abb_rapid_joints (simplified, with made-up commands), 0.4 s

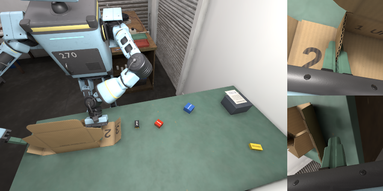R joints 61 52 -53 77 107 -72 7, 496 -294 41, -1 67 -74, 1 -74 -67, 0. L joints 99 23 -120 103 31 -65 108, 519 98 22, 61 1 -79, 1 -100 0, 2. Torso joints 471. Base. Camera 867 305 701, -68 9 -73, 14 99 -1
T_ROB_R: MoveAbsJ [60.7,52.0,-53.5,76.9,106.6,-71.7,6.5], v10, fine, tool0;
T_ROB_R: g_MoveTo 0.0;
T_ROB_L: MoveAbsJ [99.4,22.6,-120.1,102.6,30.7,-65.0,107.8], v10, fine, tool0;
T_ROB_L: g_MoveTo 2.2;
Set_torso [470.7];
Set_base [0.0,0.0,0.0];

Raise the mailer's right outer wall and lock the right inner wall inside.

T_ROB_R: MoveAbsJ [59.6,48.8,-54.8,80.3,102.9,-67.7,12.1], v150, fine, tool0;
T_ROB_L: MoveAbsJ [97.2,24.6,-119.9,102.4,26.3,-61.7,110.4], v30, fine, tool0;
T_ROB_L: g_MoveTo 0.0;
Set_torso [469.7];
Set_base [0.2,0.0,0.0];
